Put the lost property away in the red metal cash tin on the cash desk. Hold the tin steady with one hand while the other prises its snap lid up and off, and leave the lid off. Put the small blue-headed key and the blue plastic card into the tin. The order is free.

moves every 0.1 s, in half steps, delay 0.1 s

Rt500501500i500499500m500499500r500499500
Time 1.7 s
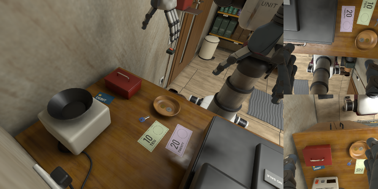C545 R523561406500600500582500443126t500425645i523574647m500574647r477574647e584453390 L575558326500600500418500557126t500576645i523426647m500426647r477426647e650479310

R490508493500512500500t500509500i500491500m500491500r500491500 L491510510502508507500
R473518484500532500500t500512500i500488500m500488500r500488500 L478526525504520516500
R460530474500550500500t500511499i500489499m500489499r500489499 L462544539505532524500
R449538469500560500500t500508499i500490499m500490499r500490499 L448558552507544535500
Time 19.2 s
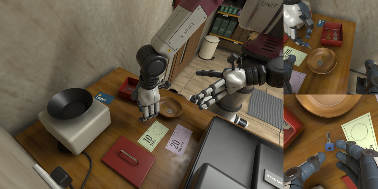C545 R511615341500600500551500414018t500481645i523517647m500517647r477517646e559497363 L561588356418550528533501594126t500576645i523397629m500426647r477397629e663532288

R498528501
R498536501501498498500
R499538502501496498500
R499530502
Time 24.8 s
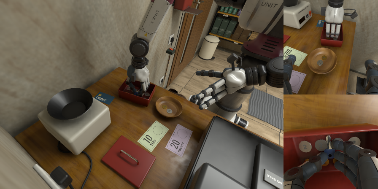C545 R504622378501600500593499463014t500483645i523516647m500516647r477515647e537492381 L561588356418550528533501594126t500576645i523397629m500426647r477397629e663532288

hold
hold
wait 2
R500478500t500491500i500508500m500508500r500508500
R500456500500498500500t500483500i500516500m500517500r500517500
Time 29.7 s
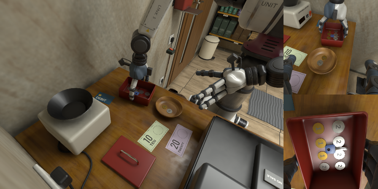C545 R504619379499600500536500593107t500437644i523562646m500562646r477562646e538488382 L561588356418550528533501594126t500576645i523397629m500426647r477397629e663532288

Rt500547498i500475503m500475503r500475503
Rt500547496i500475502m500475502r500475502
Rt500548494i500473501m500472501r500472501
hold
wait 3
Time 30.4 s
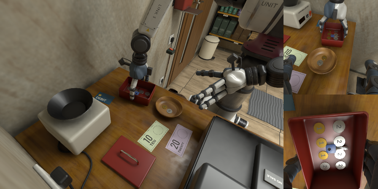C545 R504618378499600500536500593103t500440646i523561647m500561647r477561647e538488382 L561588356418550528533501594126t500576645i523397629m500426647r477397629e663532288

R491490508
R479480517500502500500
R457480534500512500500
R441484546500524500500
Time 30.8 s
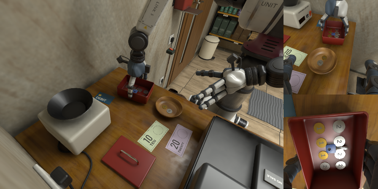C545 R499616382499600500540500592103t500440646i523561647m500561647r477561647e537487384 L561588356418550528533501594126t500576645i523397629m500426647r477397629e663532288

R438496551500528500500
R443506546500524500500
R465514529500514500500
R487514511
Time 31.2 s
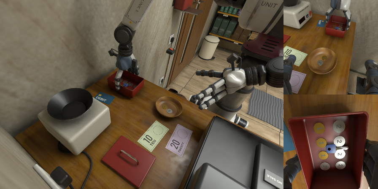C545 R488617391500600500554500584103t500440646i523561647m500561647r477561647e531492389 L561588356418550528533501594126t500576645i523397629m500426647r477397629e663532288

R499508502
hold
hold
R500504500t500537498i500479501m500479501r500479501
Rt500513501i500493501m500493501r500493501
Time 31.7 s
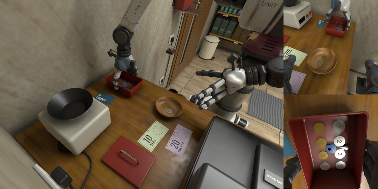C545 R488618391500600500554500584104t500439645i523561647m500561647r477562647e530493389 L561588356418550528533501594126t500576645i523397629m500426647r477397629e663532288

Rt500499500i500501500m500501500r500501500
Rt500498500i500502500m500502500r500502500
Rt500497500i500503500m500503500r500503500
Rt500497501i500504501m500504501r500504501
Rt500491500i500507500m500507500r500507500
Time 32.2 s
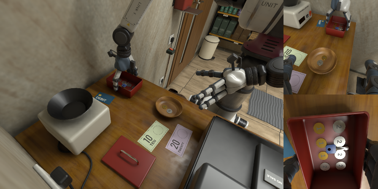C545 R488619391500600500554500584112t500436645i523566647m500566647r477566647e530493389 L561588356418550528533501594126t500576645i523397629m500426647r477397629e663532288

Ri500504500m500504500r500504500
Rt500495499
hold
hold
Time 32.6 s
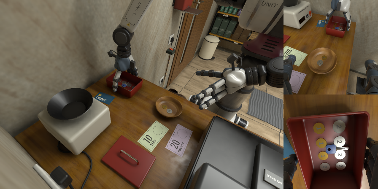C545 R488619391500600500554500584123t500429645i523569647m500570647r477570647e530493389 L561588356418550528533501594126t500576645i523397629m500426647r477397629e663532288

Ri500500499
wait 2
R500478500t500510501i500493500m500493500r500493500
R501456498500504500500t500513500i500488500m500489499r500489499e516468501
R494446492500516500500i500488500m500490499r500490499e525468493
R484450483500530500500t500508500i500498500m500499500r500503500e526482481
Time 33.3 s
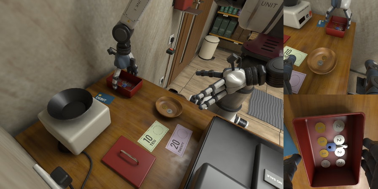C545 R488613391500600500557500582106t500438645i523561647m500561647r477562647e533488388 L561588356418550528533501594126t500576645i523397629m500426647r477397629e663532288

R472466473500544500500t500501502i500498501m500498501r500498501e524506467
R464482465500556500500t500502502i500497501m500497501r500496501e515526463
R463494462501562498500t500501500i500496500m500496500r500492500e509540463
R461498462500562500500m500497499r500492499e505544468
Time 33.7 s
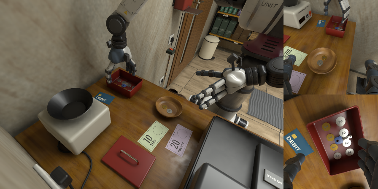C545 R481606385500600500582500558099t500441647i523557647m500558647r477558648e537492381 L561588356418550528533501594126t500576645i523397629m500426647r477397629e663532288

R461504462500562500500t500502498i500497499m500497499r500498499e501546475
R463506462500562500500i500497500m500496500r500497500
R463510462500562500500t500502499r500499500
R464516465499562502500t500503500
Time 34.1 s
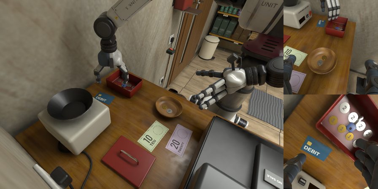C545 R473607377501600501599499515093t500443645i523553647m500554647r477553647e537503376 L561588356418550528533501594126t500576645i523397629m500426647r477397629e663532288

R469526470499562502500t500517500i500490500m500491500r500491500
R474532476498560501500t500502500i500499500m500499500r500499500
R484530485498548501500t500512500i500494500m500494500r500494500
R492524491500532500500t500494500i500504500m500503500r500504500
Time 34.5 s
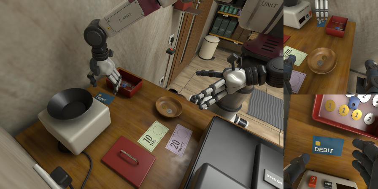C545 R468612371501600500597500475079t500452645i523548647m500549647r477548647e535512375 L561588356418550528533501594126t500576645i523397629m500426647r477397629e663532288

R497512495500516500500
R498504499
hold
hold
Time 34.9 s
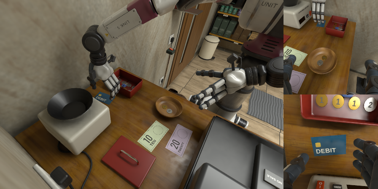C545 R467615370501600500592499461086t500447645i523551647m500551647r477552647e535516375 L561588356418550528533501594126t500576645i523397629m500426647r477397629e663532288

R500514500
R498530499499500502500
R498538501
R498536501
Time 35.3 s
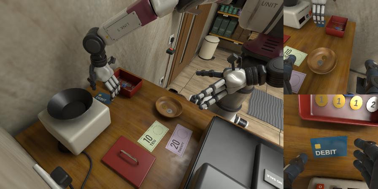C545 R466619370500600500592500461087t500446645i523551647m500551647r477552647e534520375 L561588356418550528533501594126t500576645i523397629m500426647r477397629e663532288

R499530502
R500520500
R500510500
hold
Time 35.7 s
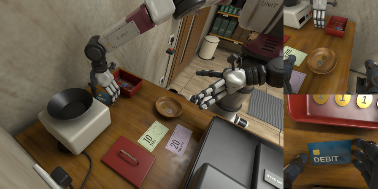C545 R466624370500600500592500461087t500446645i523551647m500551647r477552647e533523376 L561588356418550528533501594126t500576645i523397629m500426647r477397629e663532288

Rm500501500
Ri500501500
Rt500506500i500497500m500497500r500497500
Rt500512500i500489500m500489500r500489500
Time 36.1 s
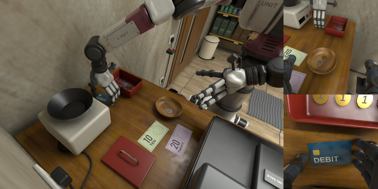C545 R466624370500600500592499461087t500447645i523552647m500551647r477552647e533524376 L561588356418550528533501594126t500576645i523397629m500426647r477397629e663532288

R500504500i500488500m500489500r500489500
Rt500509500i500488500m500488500r500488500
Ri500489500m500489500r500489500
Rt500505500i500495500m500495500r500495500
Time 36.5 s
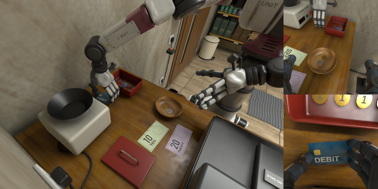C545 R466624370500600500592500461065t500457645i523540647m500540647r477540647e533523376 L561588356418550528533501594126t500576645i523397629m500426647r477397629e663532288

Rt500506500i500495500m500495500r500495500
Rt500500499i500499500m500499500r500499500
Rt500503500i500498500m500498500r500498500
Rt500506499i500496500m500496500r500496500
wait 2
R499486502
R503466503501502502500
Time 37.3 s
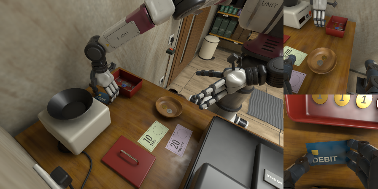C545 R466624370501600500592499461062t500458645i523539647m500538647r477538647e533523376 L561588356418550528533501594126t500576645i523397629m500426647r477397629e663532288

R510442509499506502500r500496499e515442492
R520426518500508500500e519428493
R531430530500510500500e527424491
R543442539502510499500e532430490
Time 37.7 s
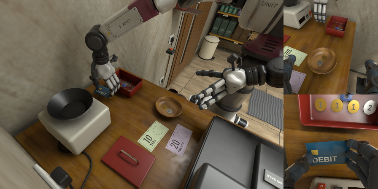C545 R469611373499600499590500457062t500458645i523538647m500538647r477538647e538508374 L561588356418550528533501594126t500576645i523397629m500426647r477397629e663532288

R553458548502510499500
R557474554501510498500
R559494556501512498500
R555510553501510498500
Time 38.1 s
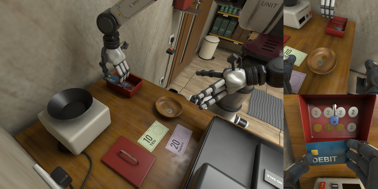C545 R480604384499600499586500450062t500458645i523538647m500538647r477538647e543496373 L561588356418550528533501594126t500576645i523397629m500426647r477397629e663532288

R540520536500508500500
R523524521502506501500
R510518509
R501508502501500498500
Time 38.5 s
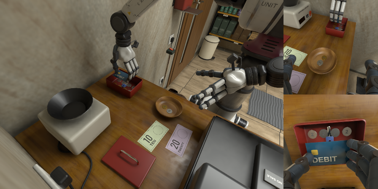C545 R488608391499600500584501445062t500458645i523538647m500538647r477538647e544495374 L561588356418550528533501594126t500576645i523397629m500426647r477397629e663532288

hold
hold
R497518497
R493536494
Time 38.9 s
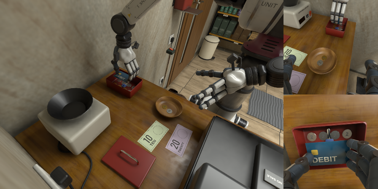C545 R488608391500600500584500445062t500458645i523538647m500538647r477538647e543496374 L561588356418550528533501594126t500576645i523397629m500426647r477397629e663532288

R495548495
R497548497e482530503
R500538500e484522506
R500524500e488514505
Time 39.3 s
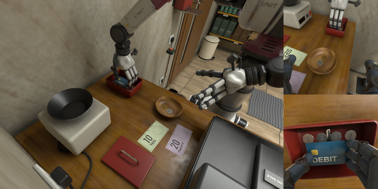C545 R487618390500600500584500445062t500458645i523538647m500538647r477538647e539503374 L561588356418550528533501594126t500576645i523397629m500426647r477397629e663532288

R500512500
hold
hold
hold
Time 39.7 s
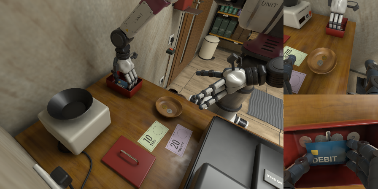C545 R487621390500600500584500445062t500458645i523538647m500538647r477538647e538504374 L561588356418550528533501594126t500576645i523397629m500426647r477397629e663532288

R500500500t500505500i500498500m500498500r500497500
Rt500501500i500501500m500501500r500501500
Rt500497500i500506500m500506500r500506500
Rt500495500i500507500m500507500r500507500
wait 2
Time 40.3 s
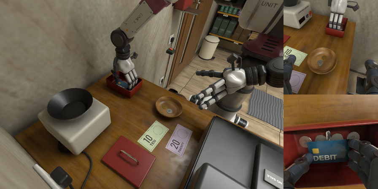C545 R487621390500600500584500445070t500455645i523543647m500543647r477543647e538504374 L561588356418550528533501594126t500576645i523397629m500426647r477397629e663532288

hold
hold
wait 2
R500476500
R502450501
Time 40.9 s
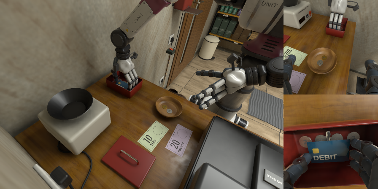C545 R487619390500600500584500445073t500453645i523545647m500545647r477545647e539503374 L561588356418550528533501594126t500576645i523397629m500426647r477397629e663532288

R506426502
R513414506
R530408511
R543412516
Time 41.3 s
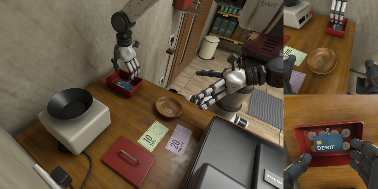C545 R490601391499600500584500445074t500453645i523545647m500545647r477545647e547490374 L561588356418550528533501594126t500576645i523397629m500426647r477397629e663532288

R539432517
R526456512
R511480505
hold
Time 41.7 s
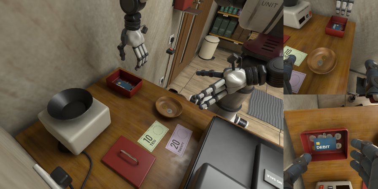C545 R496591394499600500584500445074t500453645i523545647m500545647r477545647e554481374 L561588356418550528533501594126t500576645i523397629m500426647r477397629e663532288

hold
hold
hold
R500500500
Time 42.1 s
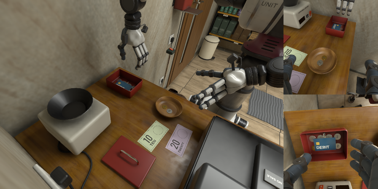C545 R496591394500600500584500445074t500453645i523545647m500545647r477545647e554482374 L561588356418550528533501594126t500576645i523397629m500426647r477397629e663532288

hold
hold
hold
hold
